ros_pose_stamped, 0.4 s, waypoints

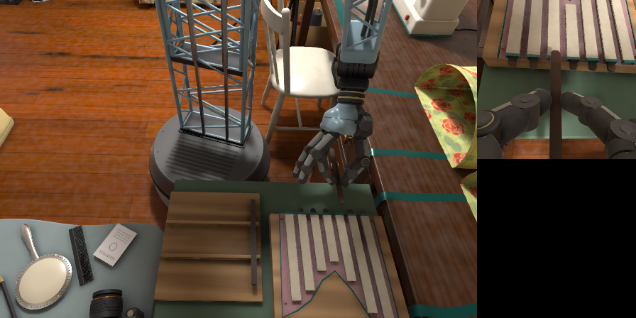R 396 520 78, 70 12 -71, 25 -97 8, 7, tips 0 -17 176, 30 94 176, 0 13 178, -30 95 176. Camera 852 397 706, -56 -16 -81, -30 95 2
pose: {position: {x: 0.3956, y: 0.5198, z: 0.0784}, orientation: {x: -0.915, y: -0.129, z: -0.381, w: 0.012}}
gripper: {position: 0.0068}
thumb: {thumb_x: 0.0000, thumb_y: -0.0171, thumb_z: 0.1756}
index: {index_x: 0.0303, index_y: 0.0944, index_z: 0.1761}
middle: {middle_x: 0.0000, middle_y: 0.0130, middle_z: 0.1778}
ring: {ring_x: -0.0303, ring_y: 0.0945, ring_z: 0.1764}

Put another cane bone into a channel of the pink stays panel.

pose: {position: {x: 0.3958, y: 0.5202, z: 0.0706}, orientation: {x: -0.915, y: -0.130, z: -0.381, w: 0.013}}
gripper: {position: 0.0000}
thumb: {thumb_x: 0.0000, thumb_y: -0.0086, thumb_z: 0.1725}
index: {index_x: 0.0303, index_y: 0.0938, index_z: 0.1765}
middle: {middle_x: 0.0000, middle_y: -0.0007, middle_z: 0.1722}
ring: {ring_x: -0.0303, ring_y: 0.0953, ring_z: 0.1763}
